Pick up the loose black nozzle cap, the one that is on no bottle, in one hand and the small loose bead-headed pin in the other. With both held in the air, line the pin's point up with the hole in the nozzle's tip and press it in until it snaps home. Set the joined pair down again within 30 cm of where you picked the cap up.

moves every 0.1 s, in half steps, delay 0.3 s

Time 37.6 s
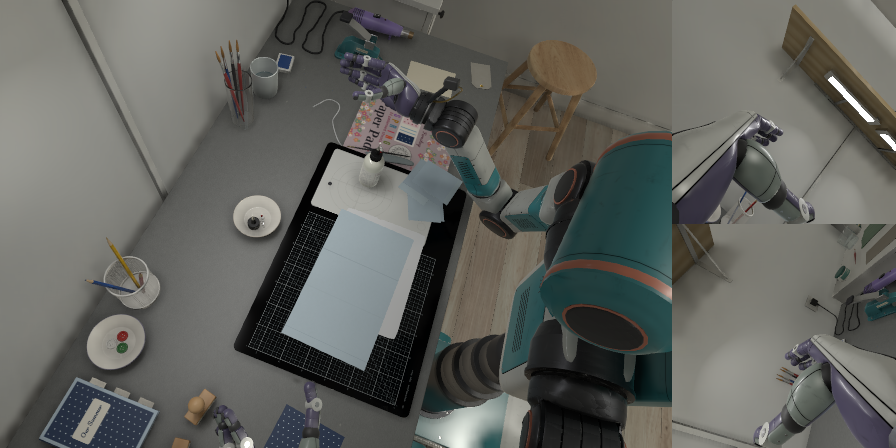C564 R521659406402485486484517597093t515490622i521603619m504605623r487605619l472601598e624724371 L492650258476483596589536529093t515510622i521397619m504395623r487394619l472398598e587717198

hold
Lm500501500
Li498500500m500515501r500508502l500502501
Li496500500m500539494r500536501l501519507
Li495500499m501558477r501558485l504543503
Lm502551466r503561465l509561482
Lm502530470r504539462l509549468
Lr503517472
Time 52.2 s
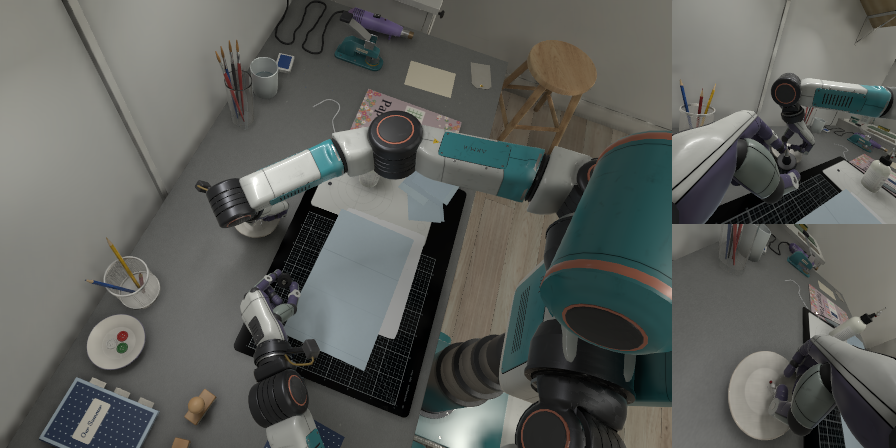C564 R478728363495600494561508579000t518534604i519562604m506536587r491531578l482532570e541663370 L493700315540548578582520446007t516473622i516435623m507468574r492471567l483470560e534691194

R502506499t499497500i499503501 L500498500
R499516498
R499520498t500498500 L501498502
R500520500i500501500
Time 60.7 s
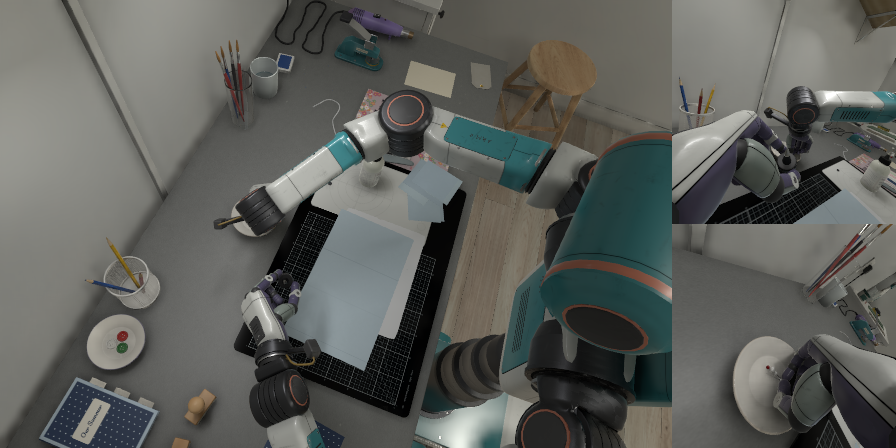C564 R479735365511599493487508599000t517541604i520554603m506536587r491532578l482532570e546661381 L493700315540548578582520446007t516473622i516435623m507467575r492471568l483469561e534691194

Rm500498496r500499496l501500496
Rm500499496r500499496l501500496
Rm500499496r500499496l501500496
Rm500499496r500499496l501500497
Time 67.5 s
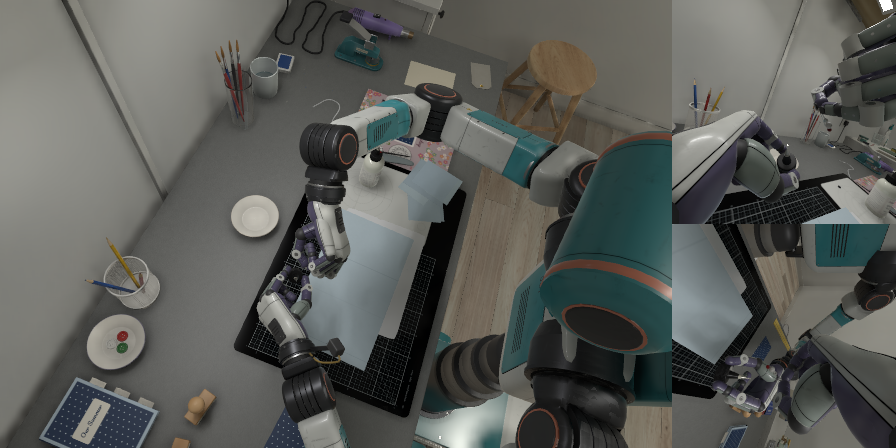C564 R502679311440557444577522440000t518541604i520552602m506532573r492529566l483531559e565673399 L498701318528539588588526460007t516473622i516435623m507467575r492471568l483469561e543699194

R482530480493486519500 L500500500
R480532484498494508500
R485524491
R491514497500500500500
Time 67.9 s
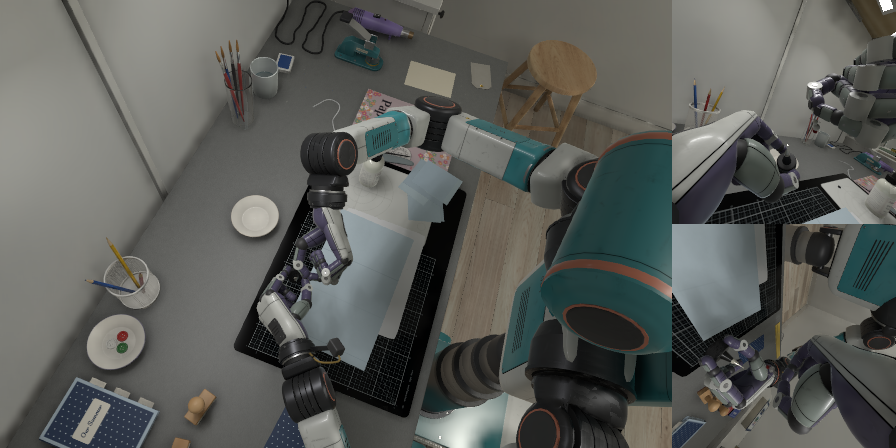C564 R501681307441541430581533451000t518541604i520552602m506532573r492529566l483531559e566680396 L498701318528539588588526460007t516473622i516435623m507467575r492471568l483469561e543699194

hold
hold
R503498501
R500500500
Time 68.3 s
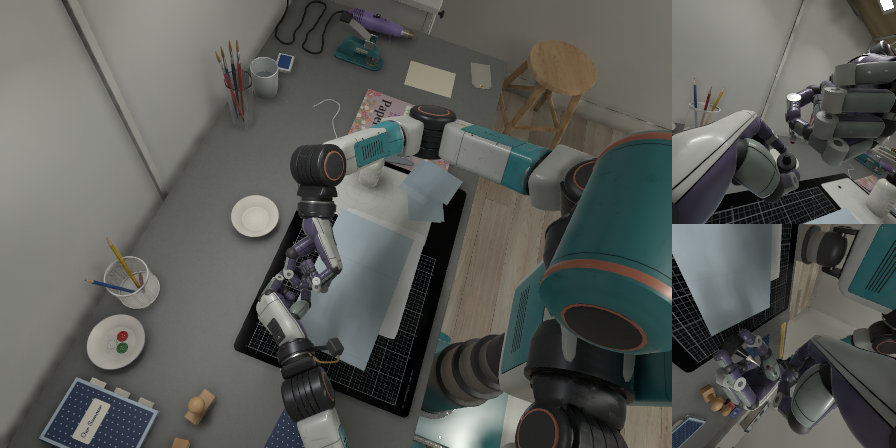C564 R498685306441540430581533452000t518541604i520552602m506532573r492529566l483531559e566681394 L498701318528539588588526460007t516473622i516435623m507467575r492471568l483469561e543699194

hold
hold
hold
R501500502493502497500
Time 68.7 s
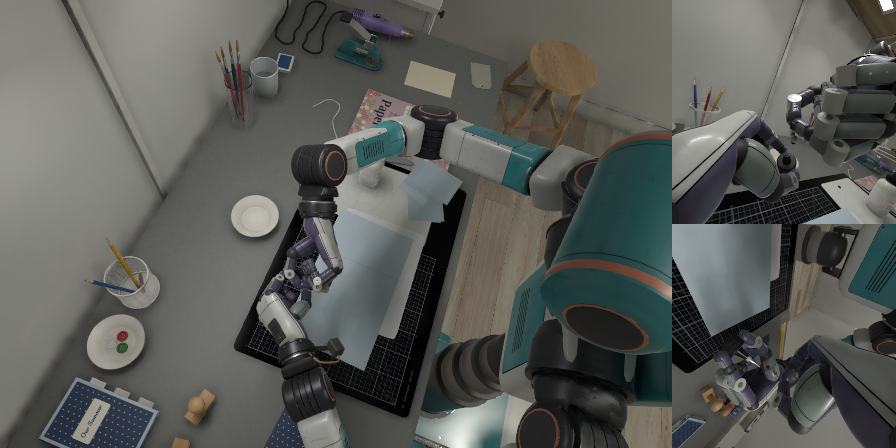C564 R498685306441540430581533452000t518541604i520552602m506532573r492529566l483531559e566681394 L498701318528539588588526460007t516473622i516435623m507467575r492471568l483469561e543699194

R501502504487504494500
R499504506483504492500
R498504504483504492500
R499504503484504494500 Lt501494498i500505499
R499504503484504494500
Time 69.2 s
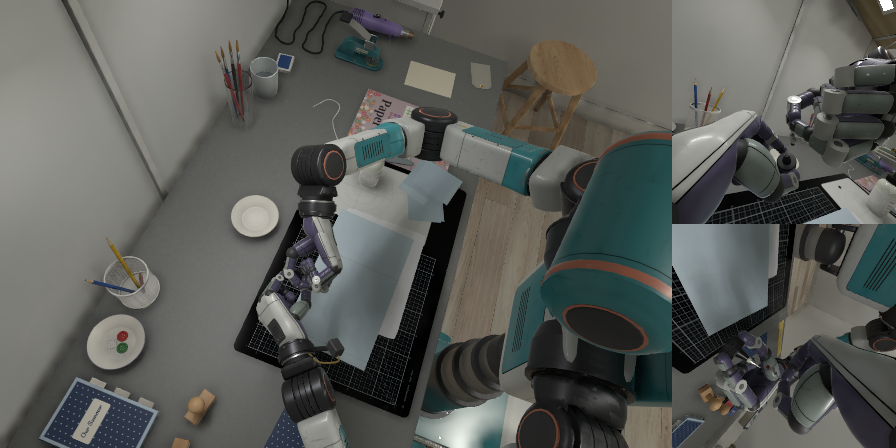C564 R498685306441537428581526448000t518541604i520552602m506532573r492529566l483531559e568684394 L498701318528539588588526460007t516473622i516435623m507467575r492471568l483469561e543699194

hold
R500500500497500499500
hold
hold
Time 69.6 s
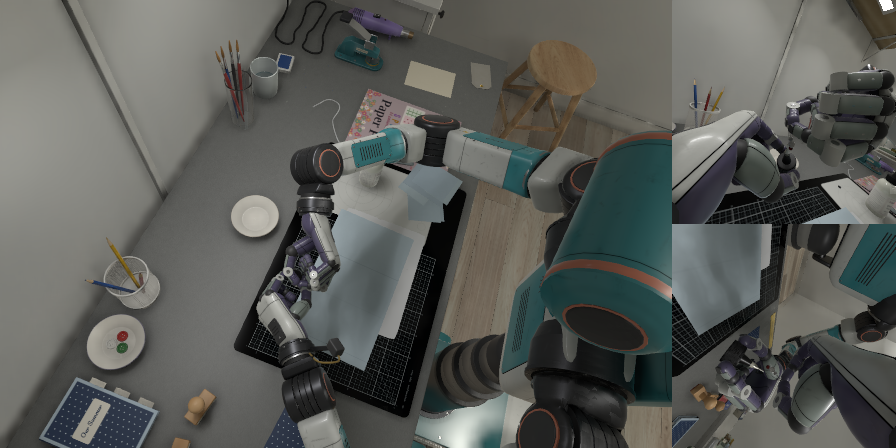C564 R498686307441532426581517443000t518541604i520552602m506532573r492529566l483531559e570688393 L498701318528539588588526460007t516472621i515434623m507467575r492471568l483469561e543699194

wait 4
R501500502
hold
hold
R500500500
hold
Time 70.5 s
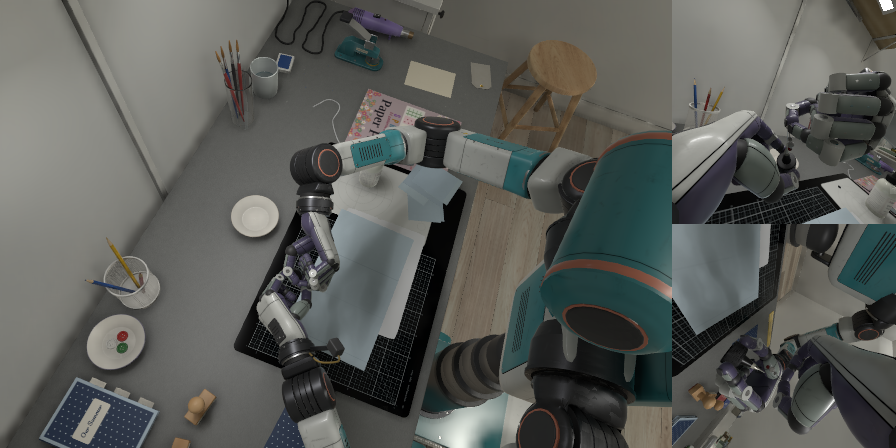C564 R498686307441531426581517443000t518541604i520552602m506532573r492529566l483531559e570689393 L498701318528539588588526460007t516472621i515434623m507467575r492471568l483469561e543699194

R501502502
hold
hold
R500500500
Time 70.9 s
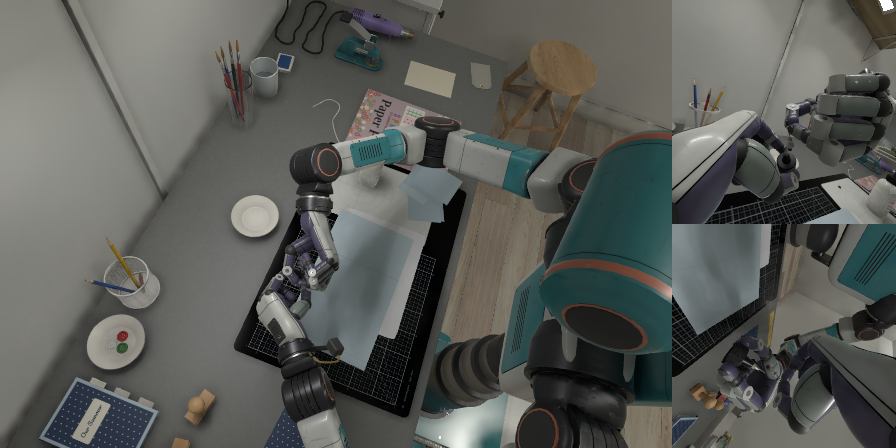C564 R498687307441531425581517444000t518541604i520552602m506532573r492529566l483531559e570689393 L498701318528539588588526460007t516472621i515434623m507467575r492471568l483469561e543699194

R501500502
hold
hold
hold
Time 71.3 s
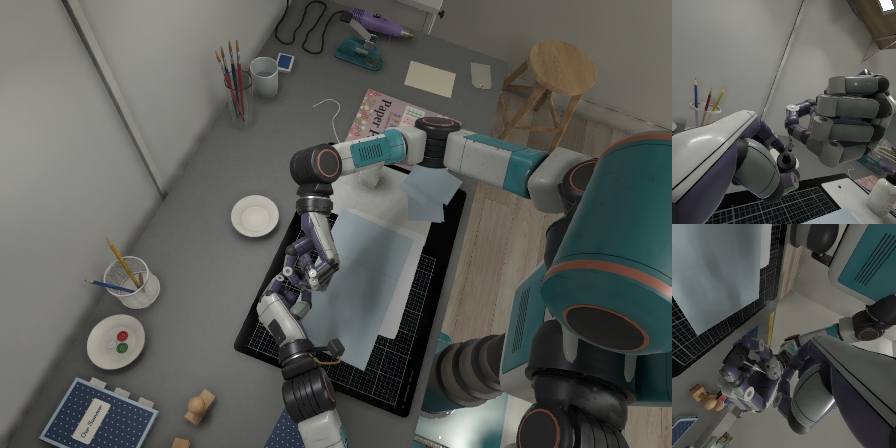C564 R498687307441531426581517443000t518541604i520552602m506532573r492529566l483531559e571689393 L498701318528539588588526460007t516472621i515434623m507467575r492471568l483469561e543699194

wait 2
Lt500495499i501506499
hold
R501500497
R499500496
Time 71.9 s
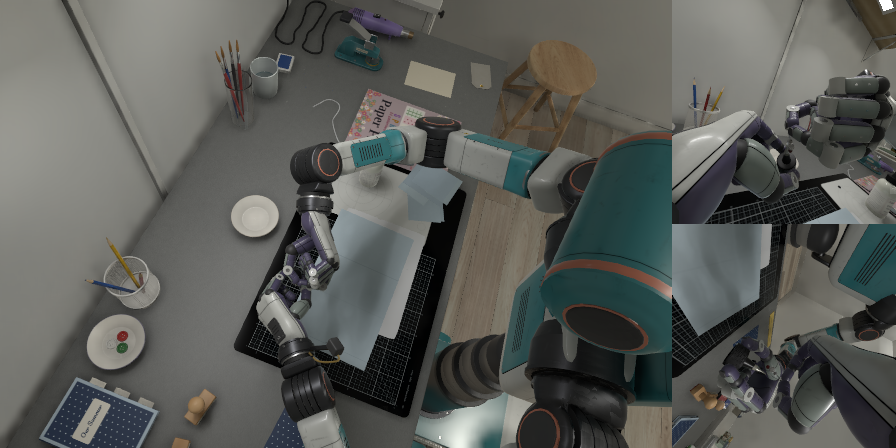C564 R498687307441532426581517443000t518541604i520552602m506532573r492529566l483531559e571689394 L497701318528539588588526460007t516472621i515434623m507467575r492471568l483469561e543699194

hold
R502498499
hold
hold
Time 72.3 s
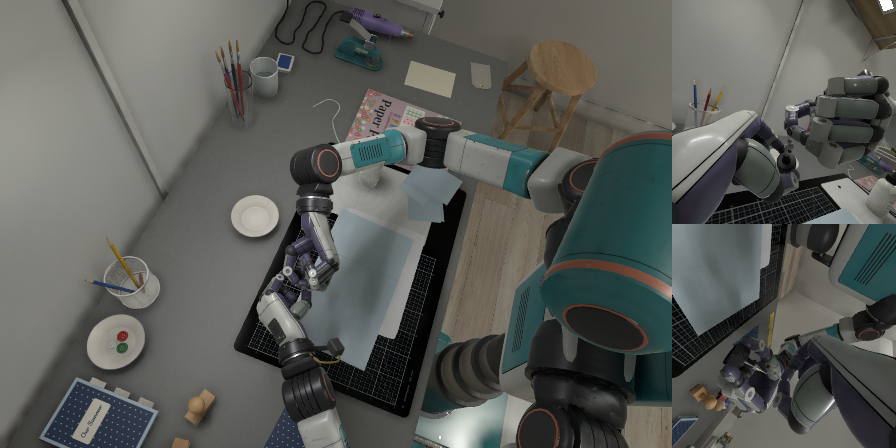C564 R498687307441531426581517443000t518541604i520552602m506532573r492529566l483531559e570689393 L498701318528539588588526460007t516473622i516435623m507467575r492471568l483469561e543699194

R500498500
R501496497
R501496497
hold
hold
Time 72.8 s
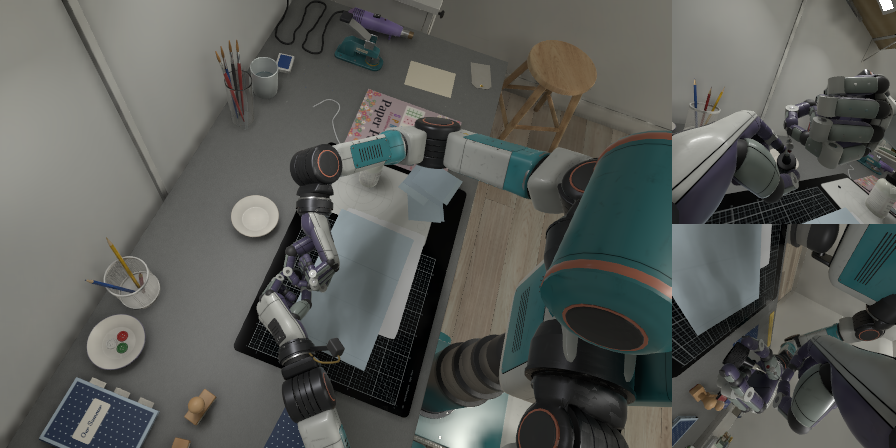C564 R498687307441532426581517443000t518541604i520552602m506532573r492529566l483531559e570689393 L498701318528539588588526460007t516473622i516435623m507467575r492471568l483469561e543699194

hold
hold
hold
Rt500504498i500497498
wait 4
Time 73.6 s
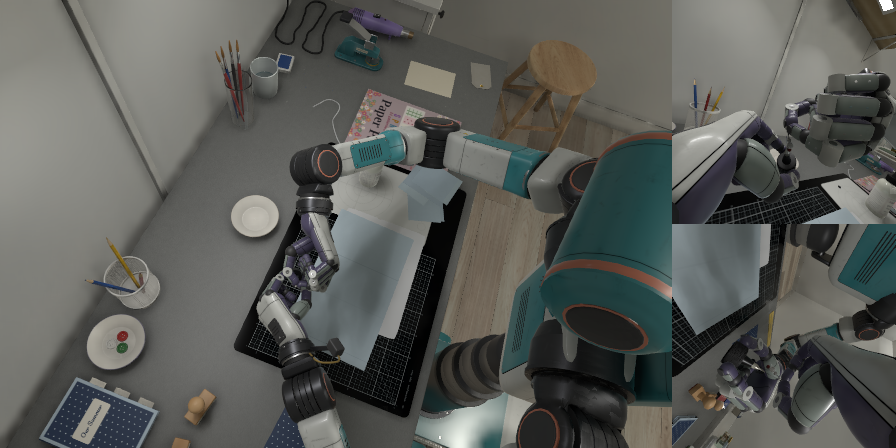C564 R498686306441531426581517443000t517541604i520552602m506532573r492529566l483531559e570689393 L498701318528539588588526460007t516473622i516435623m507467575r492471568l483469561e543699194

R499500503
hold
hold
R502498499
hold
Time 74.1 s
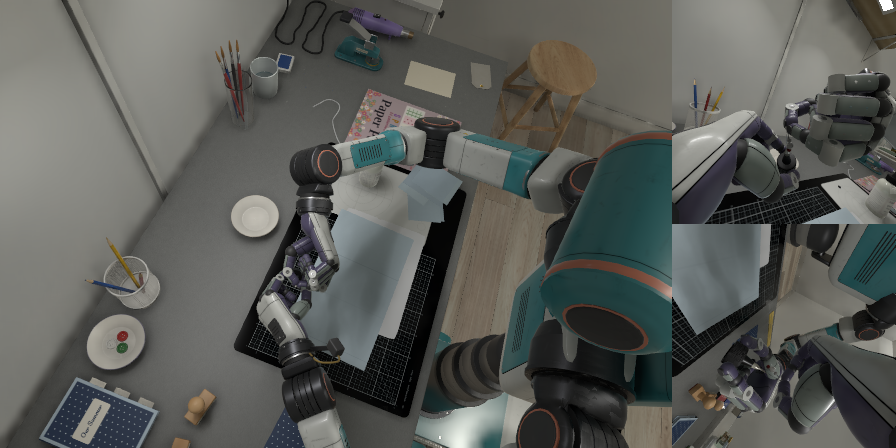C564 R497686307441531426581517443000t517541604i520552602m506532573r492529566l483531559e570689393 L498701318528539588588526460007t516473622i516435623m507467575r492471568l483469561e543699194

R502498499
hold
R500500500
hold
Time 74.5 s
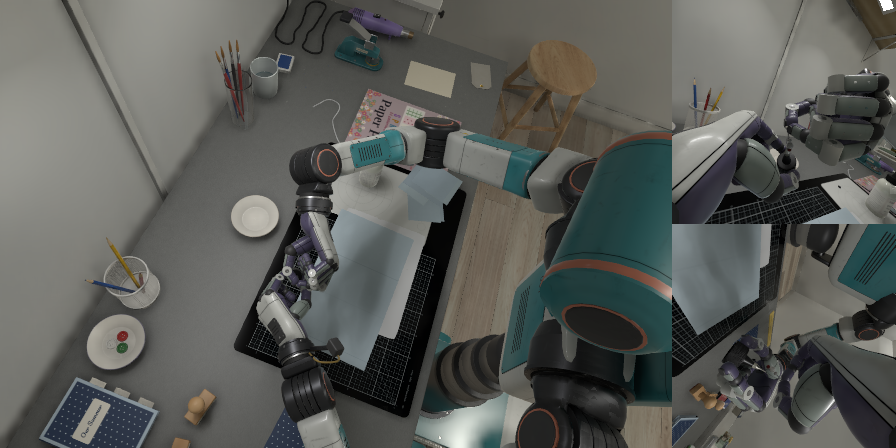C564 R498686307441532426581517443000t517541604i520552602m506532573r492529566l483531559e570689393 L498701318528539588588526460007t516473622i516435623m507467575r492471568l483469561e543699194

hold
hold
hold
hold
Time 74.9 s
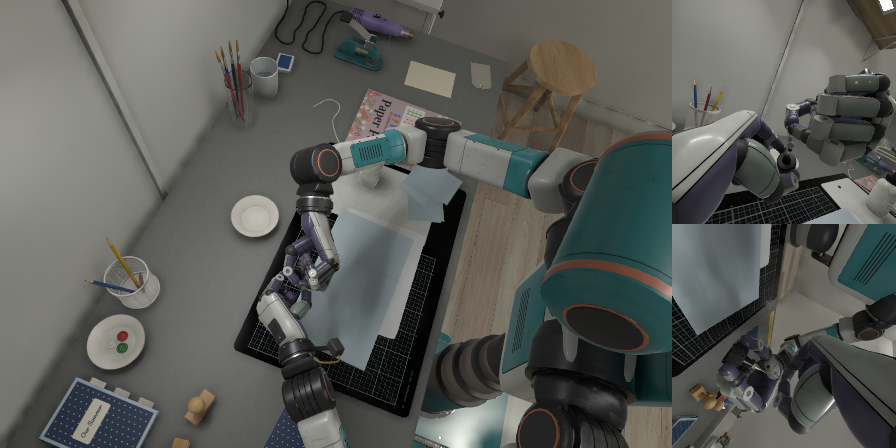C564 R498686307441531425581517443000t517541604i520552602m506532573r492529566l483531559e570689393 L497701318528539588588526460007t516473622i516435623m507467575r492471568l483469561e543699194

hold
hold
hold
R501500502
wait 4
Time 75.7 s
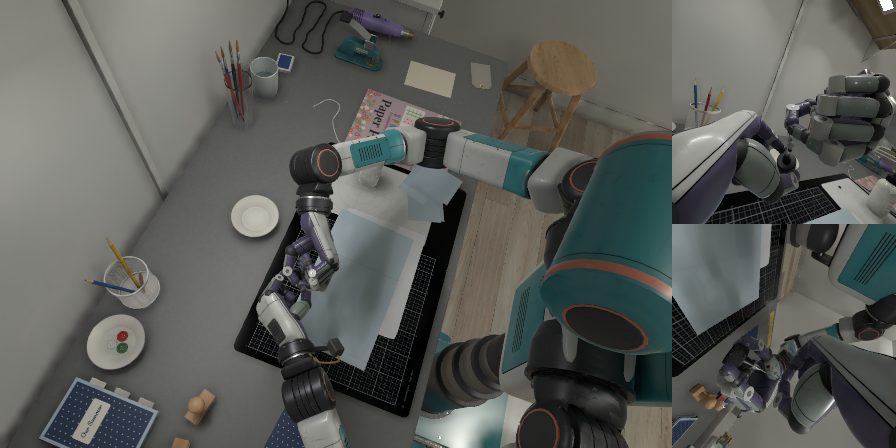C564 R498687307441531426581517443000t517541604i520552602m506532573r492529566l483531559e570689393 L498701318528539588588526460007t516473622i516435623m507467575r492471568l483469561e543699194

hold
R501502502
hold
hold
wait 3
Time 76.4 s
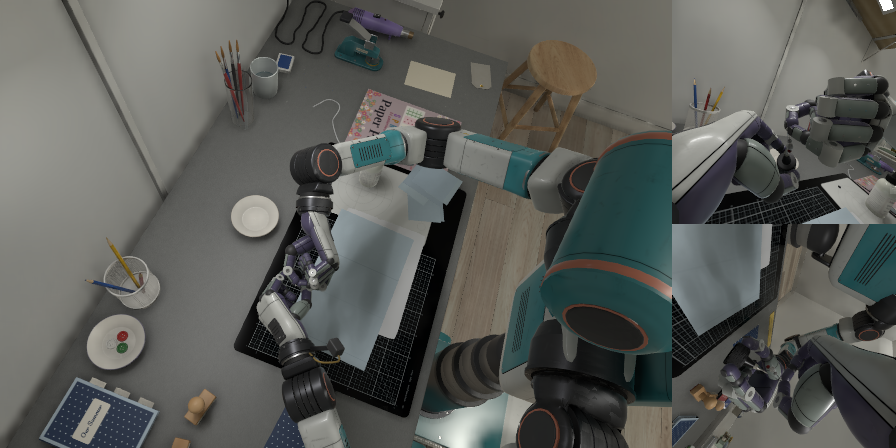C564 R498687307441532426581517443000t517541604i520552602m506532573r492529566l483531559e571689393 L498701318528539588588526460007t515473622i516435623m507467575r492471568l483469561e543699194

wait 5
R500500500
hold
hold
hold
R503500501
hold
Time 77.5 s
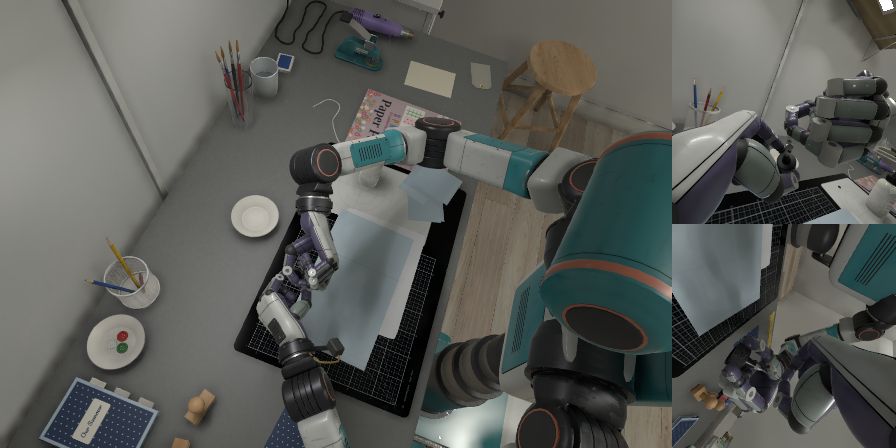C564 R497687307441532426581517443000t517541604i520552602m506532573r492529566l483531559e570689393 L497701318528539588588526460007t516473622i516435623m507467575r492471568l483469561e543699194

R500500500
R500498500
R501498502
hold
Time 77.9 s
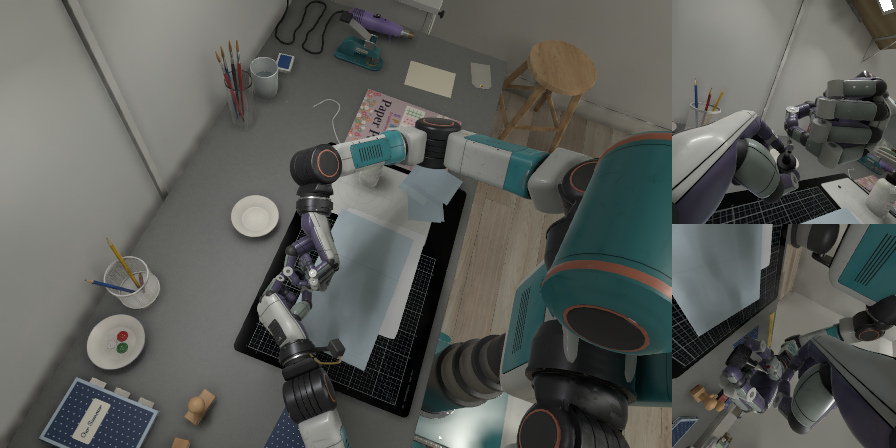C564 R498687307441532426581517443000t517541604i520552602m506532573r492529566l483531559e571689393 L498701318528539588588526460007t516473622i516435623m507467575r492471568l483469561e543699194

hold
R500500500
R500502500
R500504500
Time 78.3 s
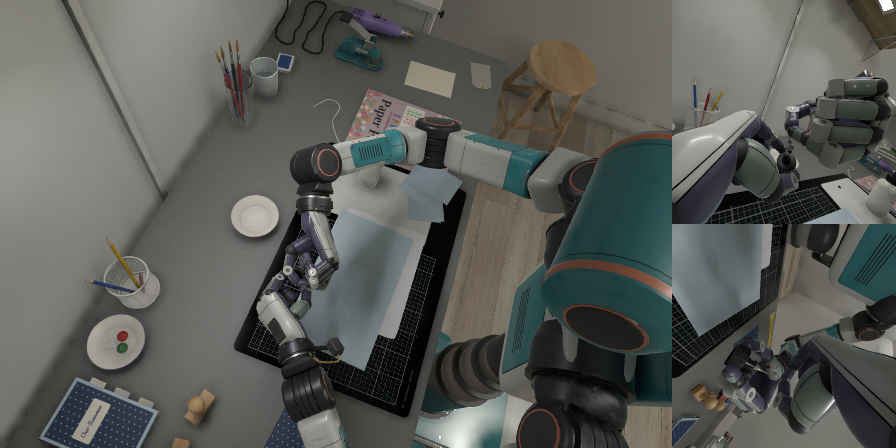C564 R498687308441531426581517443000t517541604i520552602m506532573r492529566l483531559e571689393 L498701318528539588588526460007t516473622i516435623m507467575r492471568l483469561e543699194

R501504502
hold
hold
hold
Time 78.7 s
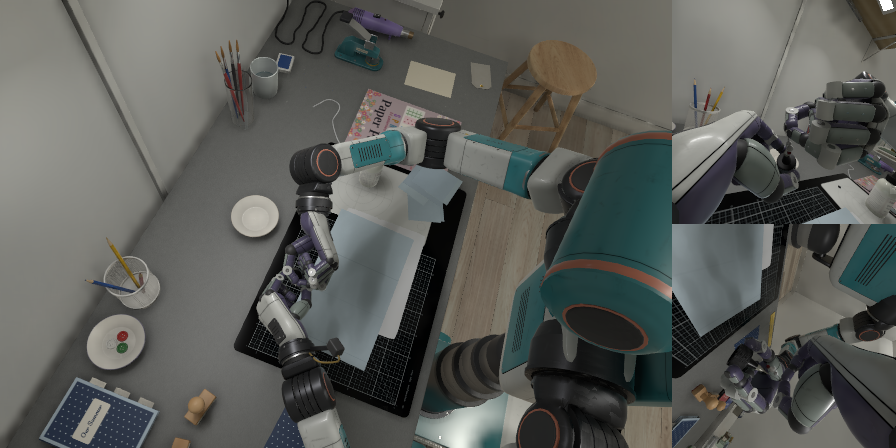C564 R497688308441532426581517443000t517541604i520552602m506532573r492529566l483531559e571689393 L498701318528539588588526460007t515473622i516435623m507467575r492471568l483469561e543699194

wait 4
Rt500502499i500498499r500500499
Rt499500500i499500500r500500499l500500499
Rt500499500i500501500r499500500l499500500
Rr499500500l500500501
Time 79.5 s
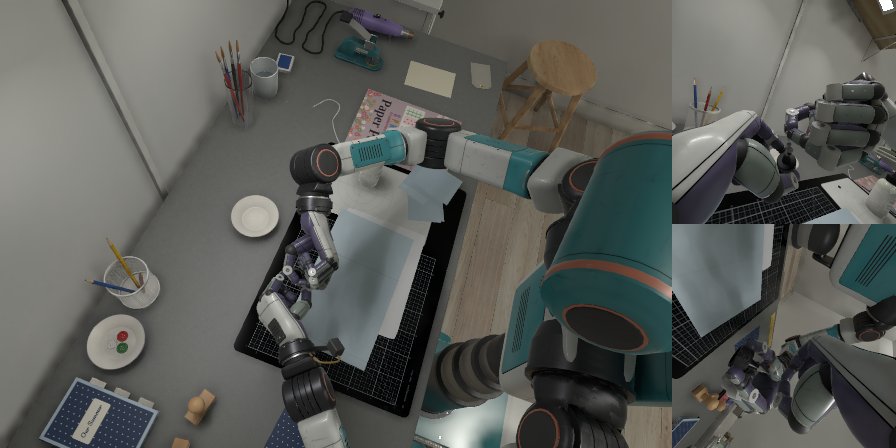C564 R498688308441532426581517443000t517541604i520552602m506532573r492529566l483531559e571689393 L498701318528539588588526460007t516473622i516435623m507467575r492471568l483469561e543699194

Rt501498500i500501500r500500501l501500501
Rt500495501i499506502m500501506r500500503l501500502
Rt500492501i498508502m500502507l501500506
Rt500494501i499507502m500501505r500500503l500500505
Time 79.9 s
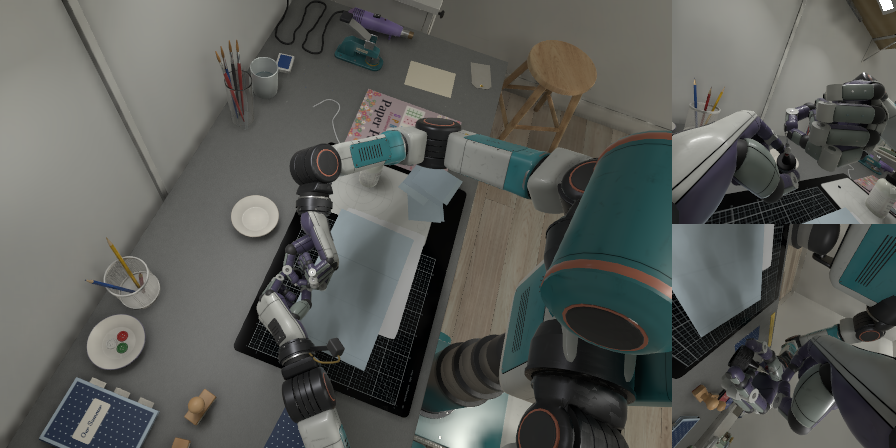C564 R497688308441532426581517443000t517539604i520553602m506532573r492529567l482531559e571689393 L498701318528539588588526460007t516473622i516435623m507467575r492471568l483469561e543699194

Rt500498500m500501503r500501503l500501508
Rm500501503r500501503
R502498499508502497500t500501499m500501503r499501503l500501506
R503498501520504494500m500501503r499501503l500501502e484466513
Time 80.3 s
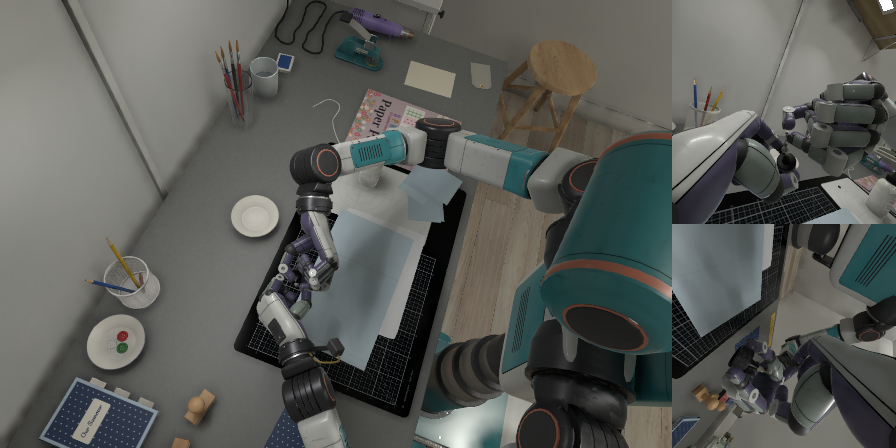C564 R497688308441532426581517443000t517533605i519561605m507534579r492530571l482531564e571689393 L498701318528539588588526460007t516473622i516435623m507467575r492471568l483469561e543699194

R503496501530506490500m500501503r499501503l500501502
R503494501534508490500m500501503l501501502
R502496499534508490500m500501503r500500502l501501502
R502496499534508490500m500501503
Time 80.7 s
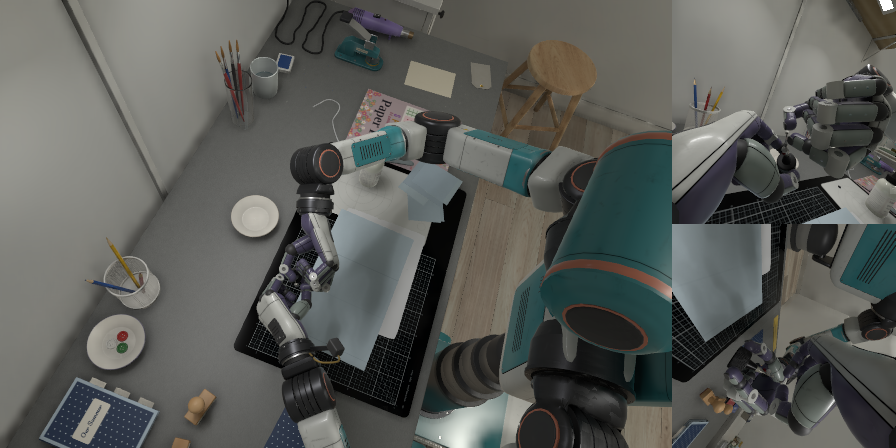C564 R498688308441543432580521444000t517534604i519561605m507535583r491531576l481532569e568683395 L498701318528539588588526460007t516473622i516435623m507467575r492471568l483469561e543699194

R502496496534508490500
R499496496534508490500
R499498496534508490500
R499498496534508490500
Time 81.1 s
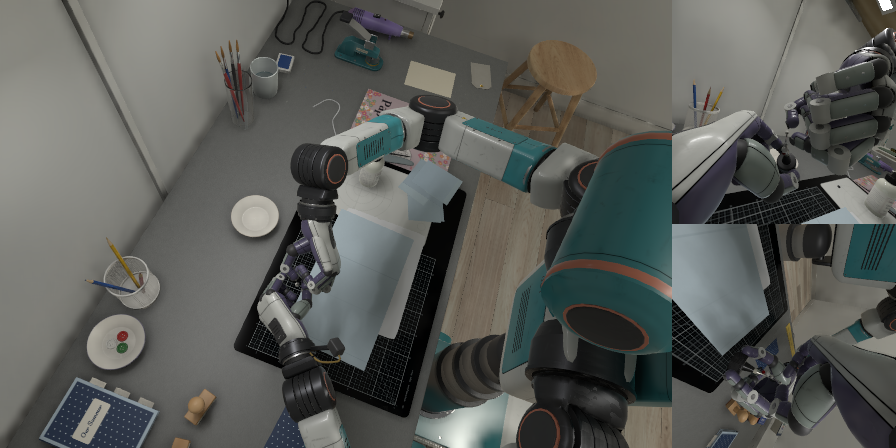C564 R498688309441565452578530445000t517534604i519561605m507536587r491531578l482532570e561673395 L498701318528539588588526460007t516473622i516435623m507467575r492471568l483469561e543699194

R499498496528506491500
hold
hold
R502500503
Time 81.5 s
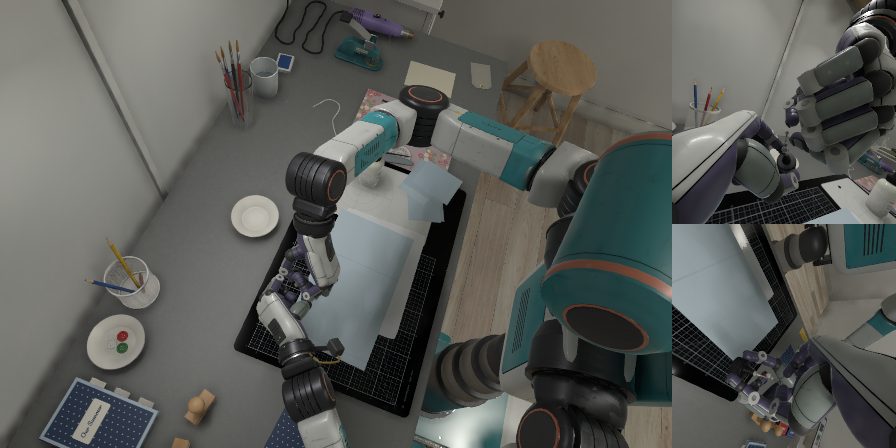C564 R498689308444577470578536449000t517534604i519561605m507536587r491531578l482532570e553664390 L497701318528539588588526460007t516473622i516435623m507467575r492471568l483469561e543699194

hold
hold
hold
hold
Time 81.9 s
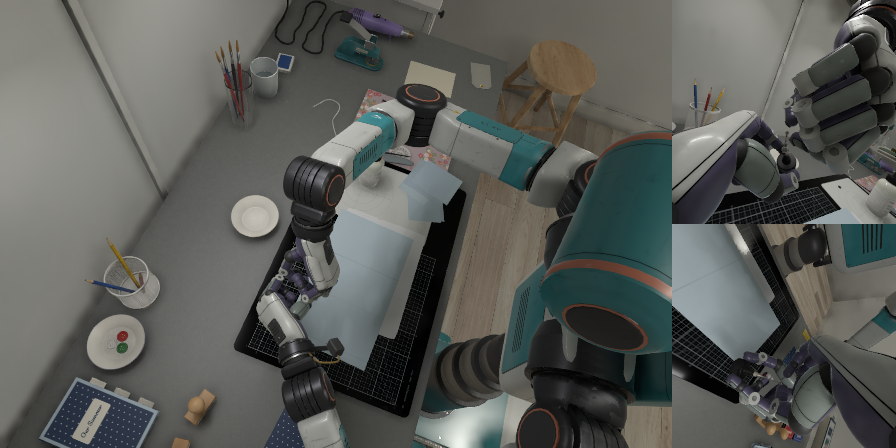C564 R498689309444578471578536449000t517534604i519561605m507536587r491531578l482532570e553664390 L498701318528539588588526460007t516473622i516435623m507467575r492471568l483469561e543699194

R499502498
R496504498
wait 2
R500500500t500502500i500498499
Rt500505500i500495499
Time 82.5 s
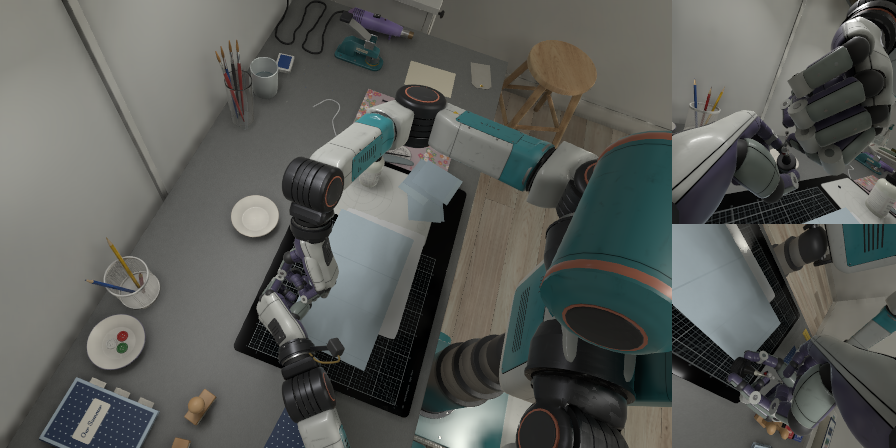C564 R497689308444578471578536449000t517534604i519561605m507536587r491531578l482532570e553664389 L498701318528539588588526460007t516473622i516435623m507467575r492471568l483469561e543699194

hold
Ri501495499
Rt500502500i501495499
Ri501496499
Rt500502500
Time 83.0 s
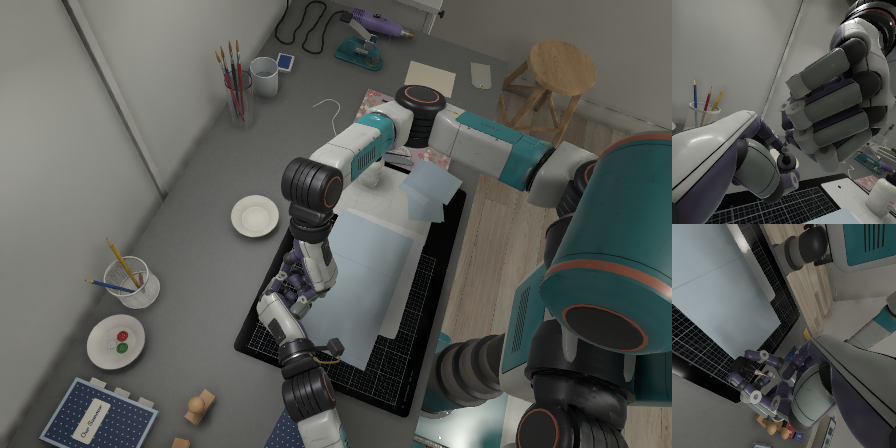C564 R497689308444578471578536449000t517539604i519556603m507536587r491531578l482532570e553664389 L498701318528539588588526460007t516473622i516435623m507467575r492471568l483469561e543699194

Rt500503500
hold
Rt500503500
hold
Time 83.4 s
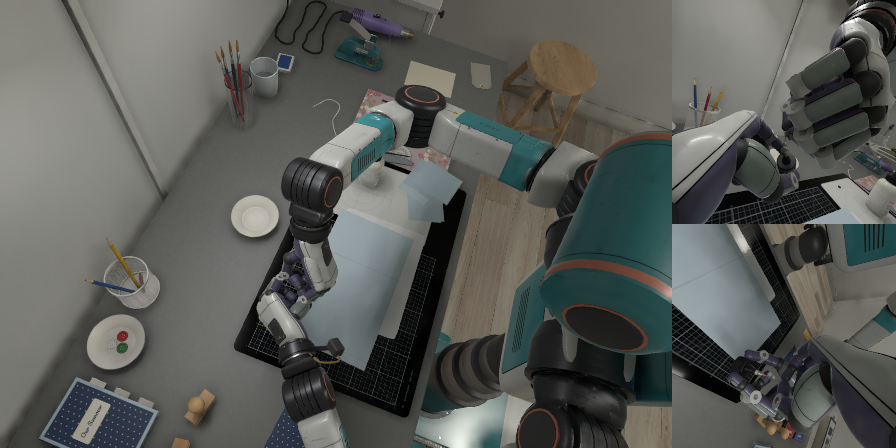C564 R497689308444578471578536449000t517541604i520553603m507536587r491531578l482532570e553664389 L498701318528539588588526460007t515473622i516435623m507467575r492471568l483469561e543699194

Rt500500498i500498498
Rt501502497i501495497m500499496r500499496l501499497
R501502502m500498496l502499496
R502504503m500498496r500499496
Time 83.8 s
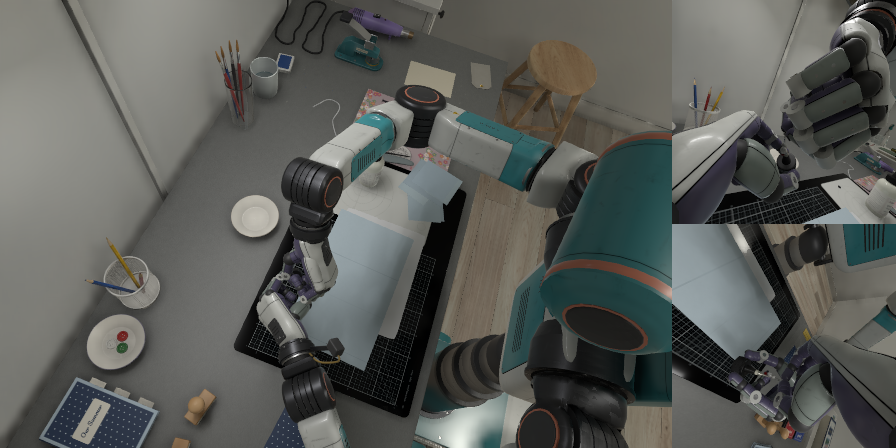C564 R497689308444578471578536449000t517541605i520554603m507536587r491531578l482532570e553664389 L498701318528539588588526460007t515473622i516435622m507467575r492471568l483469561e543699194

R502504503i500496497m500498496r500499496l502500496
R502504503m500498496r500499496l501499496
R499506503t501504498m500499496r500499496l501499496e503496505 Lt502495499
R499506506m500499496r500499496l501500496 Lt502494498
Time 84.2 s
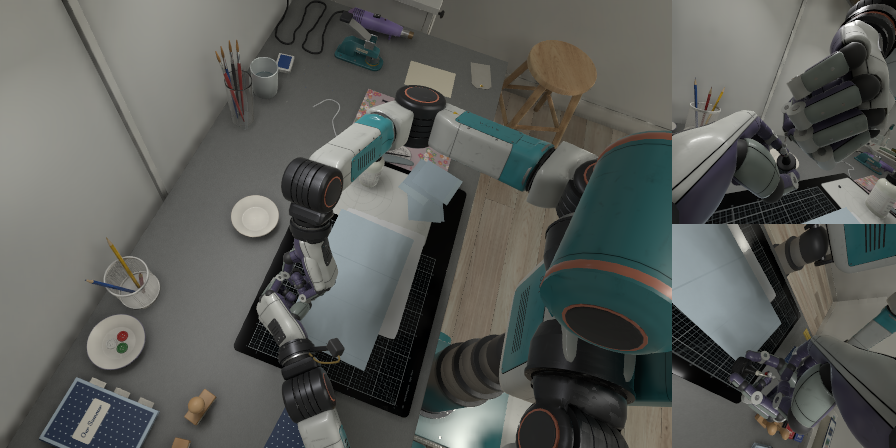C564 R497690308444578471578537449000t517540604i520552602m507534582r492530574l483531566e553665390 L498701317528539588588526460007t515473622i516435622m507467575r492471568l483469561e543699194

R499504506m500499496r500499496 Lt502492498i500508499m500501499r500500498l501500500
R501506504m500499496r500499496 Lt502491497i501509498m500501497r500500497l501500499
R501504504 Lt501491497m500501496r500500496l501500498
R502504503 Lt501489497i501510498l501500498
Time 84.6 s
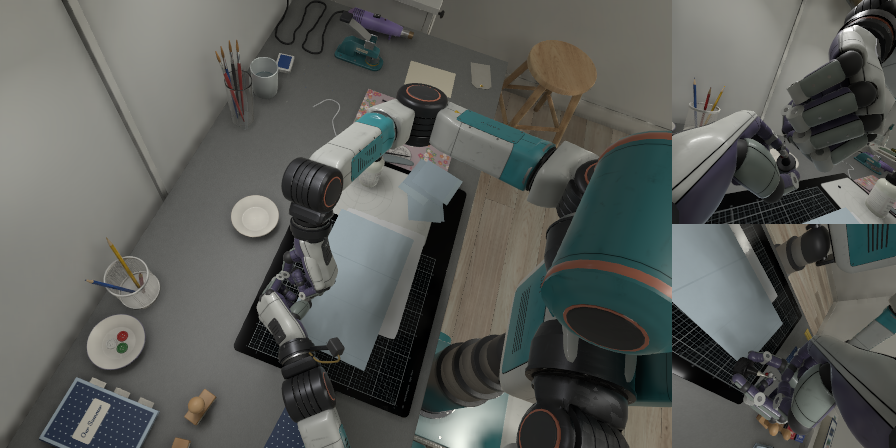C564 R497691310444578471578536449000t517540604i520552602m507533577r492529570l483531560e554664390 L498701318528539588588526460006t516472621i515436622m507467575r492471567l483469560e543699194

R501506502m500501498r500500497 Lt502488497i502511498m500500498
R499506503 Lm500500498r499500498
R501506504 Lt502485496i502514497l500500499
R501506504 Li501512497
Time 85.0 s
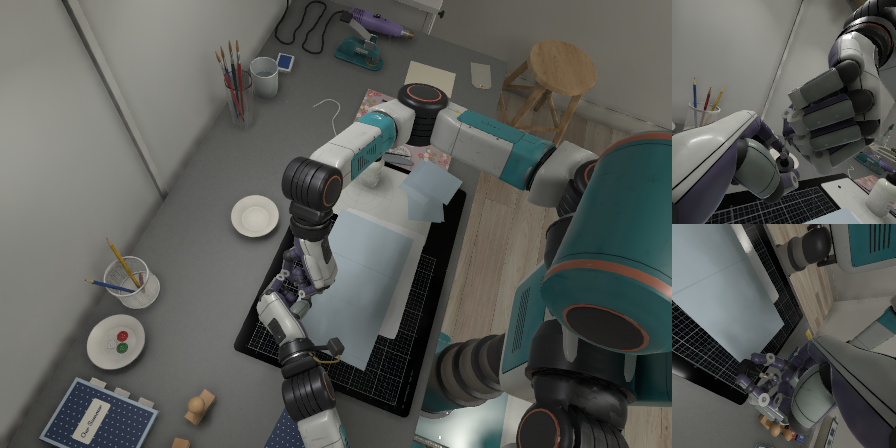C564 R497692310444578471578536449000t517540604i520552602m507532574r492528568l483531559e554665391 L498701318528539588588526460005t516472621i516437622m507468571r492471565l483469558e543699194

R501506504
R501506504
hold
hold
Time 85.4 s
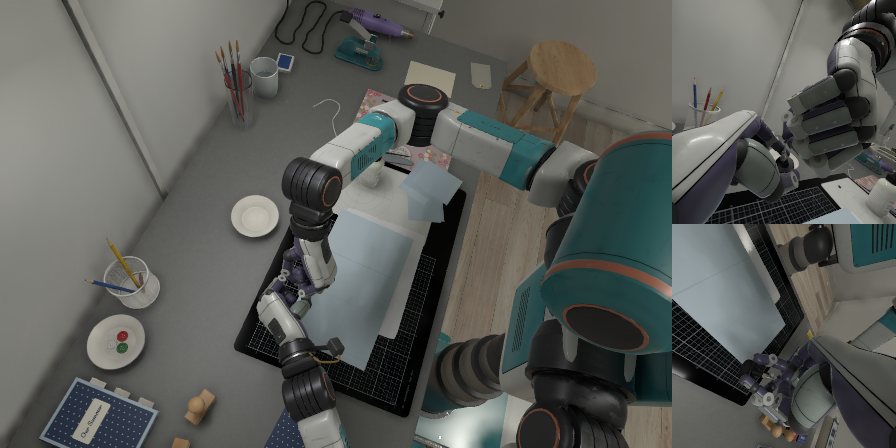C564 R497693311444578471578536449000t517540604i520552602m507533573r492528567l483531559e555666391 L498701318528539588588526460005t516472622i516438622m507468570r492471564l482469557e543699194

hold
hold
hold
Rt500502499i500498499r500500499l501500500
R500498500t499500500i500500499r500500501l500500501
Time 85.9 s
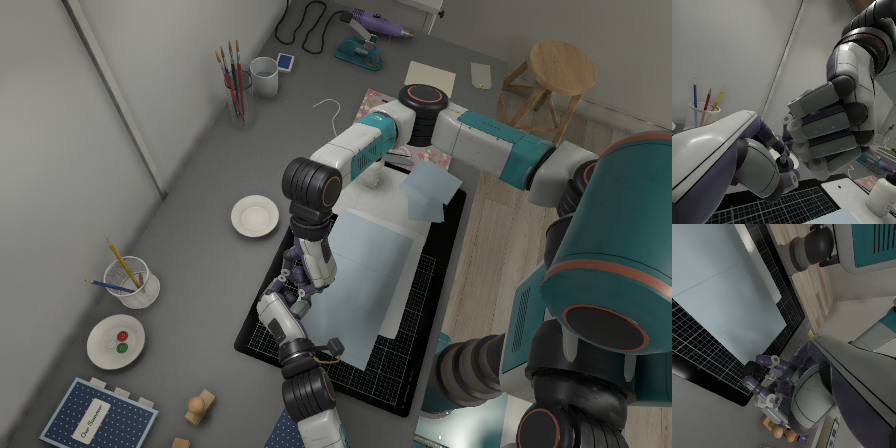C564 R497694311444578471578536449000t517540604i520552602m507533573r492528567l483531559e555666391 L498701318528539588588526460004t516472622i516438622m507468570r492471564l482469557e543699194

Rt500499500i500501500r499500500l500500501
Rt501498500i500502500m500500502r500500501
Rt501495501i499506502m500502504r500501503l500500506
Rt501493501i499508502m500502509r500500504l499501505
Ri499507502r500501503l499500504
Rt500498500m500501504r500501503l500500502
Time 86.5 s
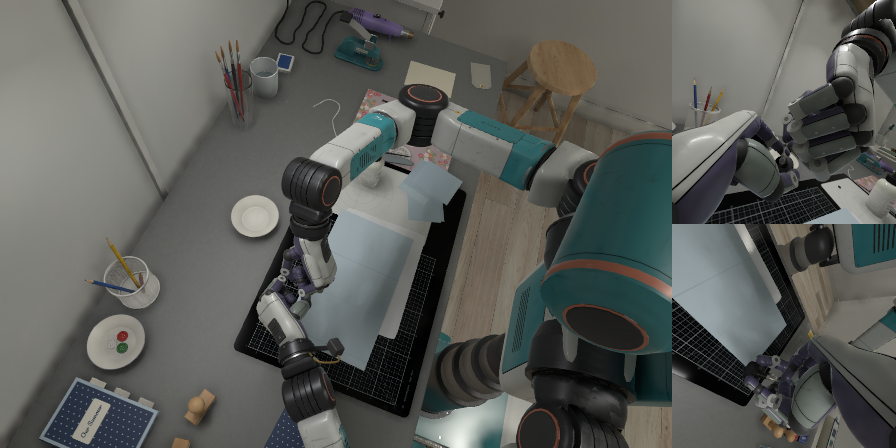C564 R497694311444578471578536449000t517538604i520555603m507533575r492529569l483531561e555666391 L498701318528539588588526460004t516472622i516438622m507468570r492471564l482469557e543699194

Rt500501499m499501503r500501503l500501502
R502498499m499501503l500501502
Rr499501504l500501506
Rm500501502l500501505
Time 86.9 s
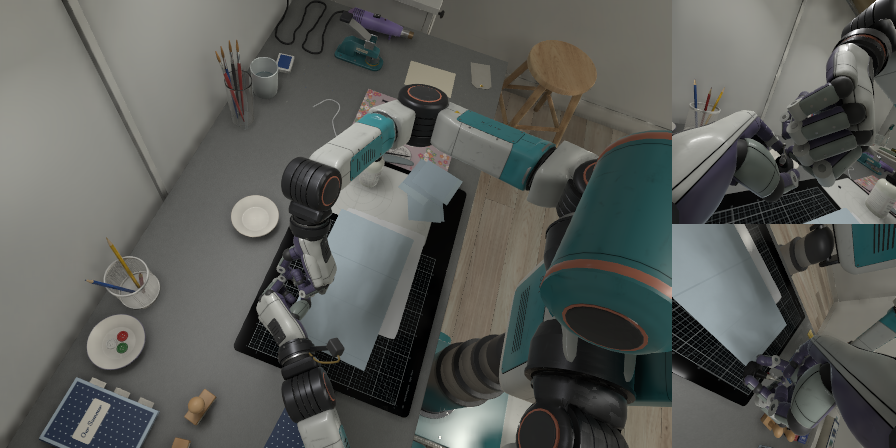C564 R497694311444578471578536449000t518533605i519561604m507535582r492530573l482531565e555666392 L497701318528539588588526460004t516472622i516438622m507468570r492471564l482469557e543699194

R500498500m500500502
R503494501m500500502r500501500
R508486502
R512480504
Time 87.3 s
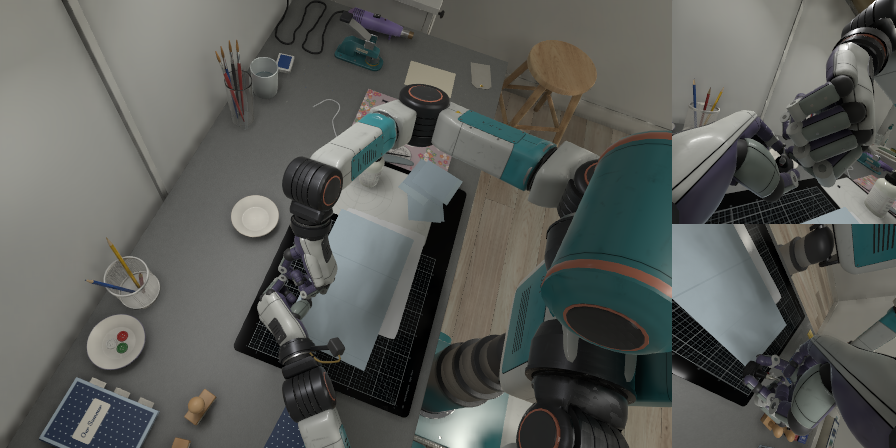C564 R497694311444578471578536449000t518534604i519562604m506536585r491531578l482532570e555666392 L498701318528539588588526460004t516472622i516438622m507468570r492471564l482469557e543699194

R522480512
R536490529
R546502544
R553512552
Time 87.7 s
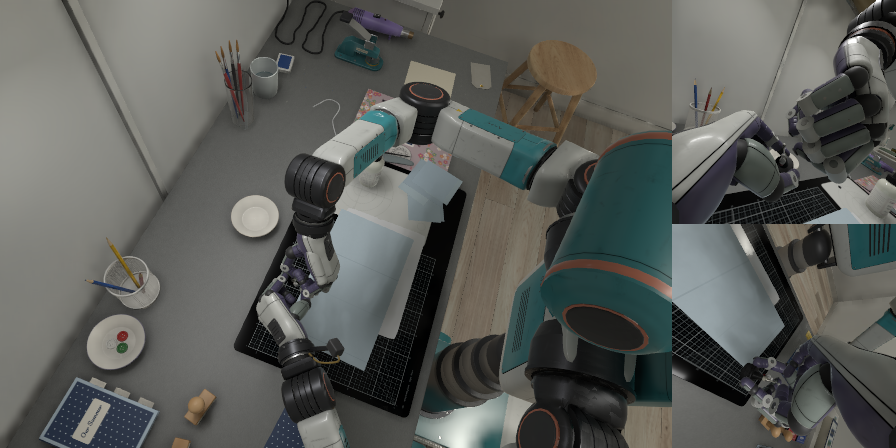C564 R499691312444578471578537449000t518534604i519562604m506536586r491532578l482532570e556664393 L497701318528539588588526460004t516472622i516438622m507468570r492471564l482469557e543699194

R551514553
R546514549
R537510538
R525506524
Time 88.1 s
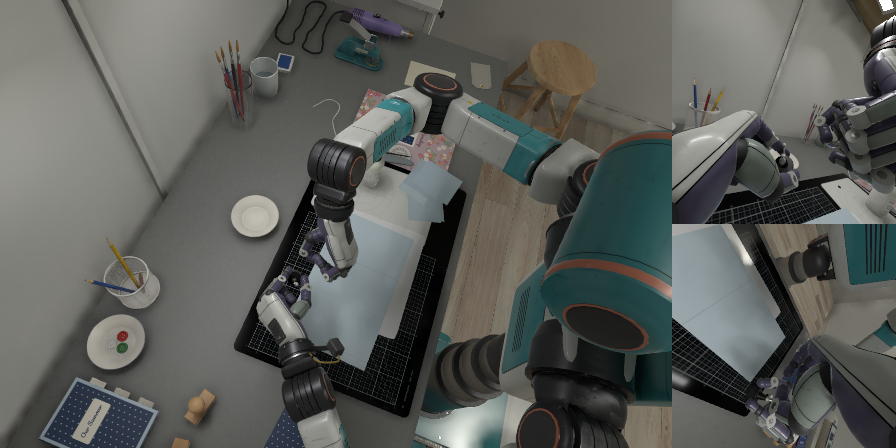C564 R509691322444578471578537449000t518534604i519562604m506536587r491532578l482532570e568667403 L498701318528539588588526460004t516472622i516438622m507468570r492471564l482469557e543699194

R513504513e516494513
R506502506
hold
hold
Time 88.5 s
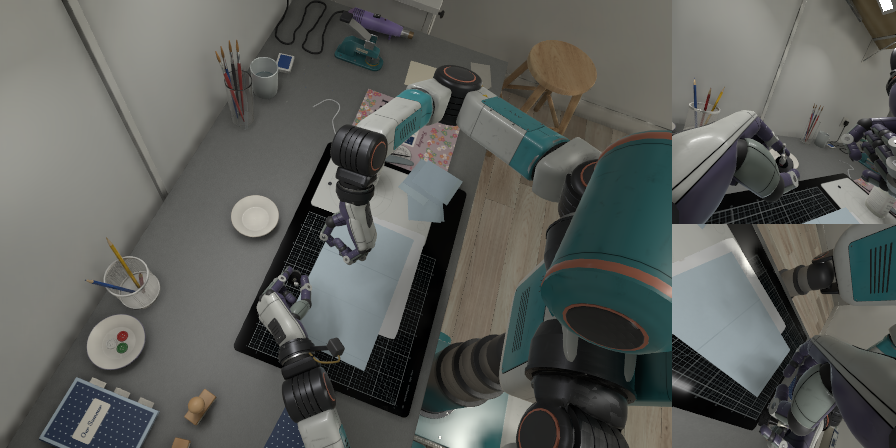C564 R516694329444578471578537449000t518534604i519562604m506536587r491532578l482532570e575667408 L498701318528539588588526460004t516472622i516438622m507468570r492471564l482469557e543699194

hold
L496510505490500499500t503484495
L492520510478502500500
L490526514471500500500
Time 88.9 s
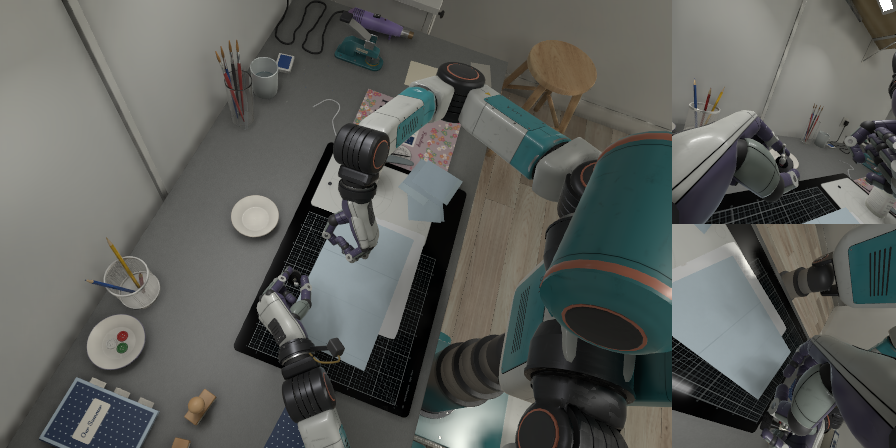C564 R517694329444578471578536449000t518534604i519562604m506536587r491532578l482532570e575666409 L498701318528539588588526460004t516472622i516438622m507468570r492471564l482469557e543700194

L490532514467500500500t499487496i502513496
L488532515466500499500t498492499i502510497r500500499
L487532513466500499500t497509504i500501500m499496517r499498514l500498514
L494520509478500500500t498505503
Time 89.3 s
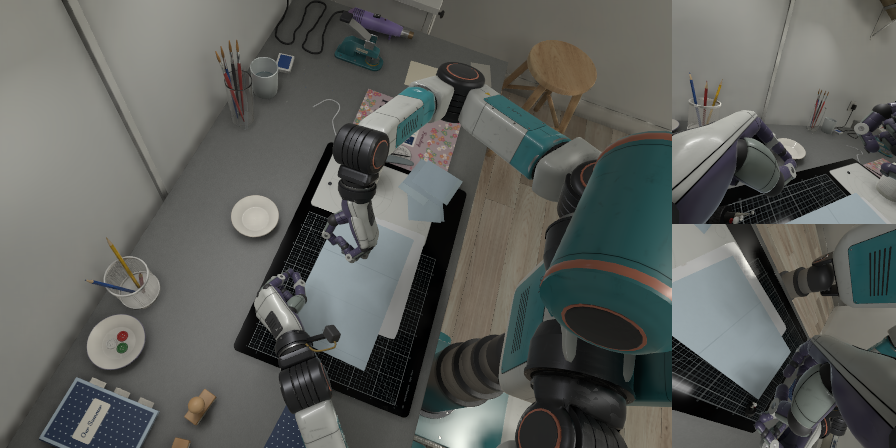C564 R517694329444578471578536449000t518534604i519562604m506536587r491532578l482532570e575666409 L496707320528556578588518455000t518459618i517448620m507468570r492471564l482469557e539702199

Lt498501502
L502498499t499496500i500499500
Lt500495500
R498500501 L500500500t500495500
